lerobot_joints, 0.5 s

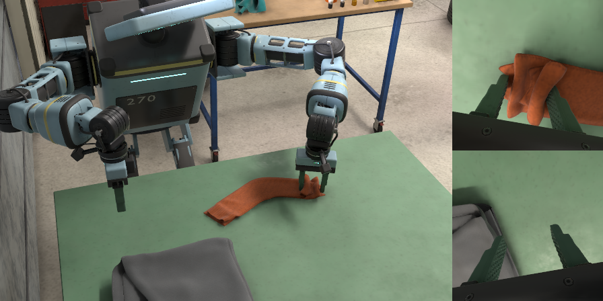R joints 133 33 -89 83 95 -95 -36, 598 -194 164, 9 -1 -100, -99 6 -9, 61. L joints 131 57 -111 93 97 -77 11, 539 363 15, -1 -3 -100, -39 -92 3, 51. Torso joints 350. Base. Camera 1702 -267 1091, -77 24 -59, 30 95 0
{"right_j1.pos": 132.9, "right_j2.pos": 33.0, "right_j3.pos": -89.4, "right_j4.pos": 82.9, "right_j5.pos": 94.7, "right_j6.pos": -95.1, "right_j7.pos": -36.3, "right_grip.pos": 55, "left_j1.pos": 131.3, "left_j2.pos": 57.0, "left_j3.pos": -111.0, "left_j4.pos": 93.3, "left_j5.pos": 96.7, "left_j6.pos": -76.9, "left_j7.pos": 11.3, "left_grip.pos": 47, "t1.pos": 350.4, "forward.pos": 0.0, "left.pos": 0.0, "turn_left.pos": 0.0}

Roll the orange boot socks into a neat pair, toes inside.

{"right_j1.pos": 132.9, "right_j2.pos": 33.0, "right_j3.pos": -89.4, "right_j4.pos": 82.8, "right_j5.pos": 94.7, "right_j6.pos": -95.1, "right_j7.pos": -36.3, "right_grip.pos": 55, "left_j1.pos": 131.2, "left_j2.pos": 56.7, "left_j3.pos": -110.8, "left_j4.pos": 95.3, "left_j5.pos": 96.1, "left_j6.pos": -76.7, "left_j7.pos": 13.8, "left_grip.pos": 33, "t1.pos": 350.4, "forward.pos": -0.1, "left.pos": 0.0, "turn_left.pos": 0.0}
